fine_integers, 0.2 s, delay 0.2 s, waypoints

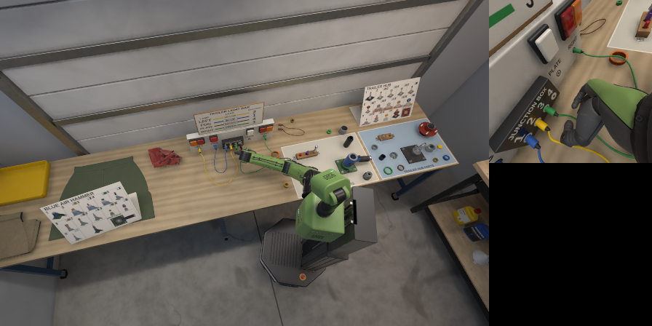R 506 -482 66, 65 -27 -71, -70 -56 -44, 17, tips 17 25 106, 17 69 108, 6 44 75, -10 40 66. Base. Camera 339 382 1600, 7 -45 -89, -99 -15 0
50618,-48219,6611,-24197,14216,-11544,1670,1712,2472,10639,1698,6901,10768,638,4382,7454,-1003,3998,6575,0,0,0

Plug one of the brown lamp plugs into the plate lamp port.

50756,-47793,6811,-24331,13898,-11500,1702,1732,2417,10761,1670,6927,10763,633,4387,7568,-1003,4008,6520,11,-1,-1
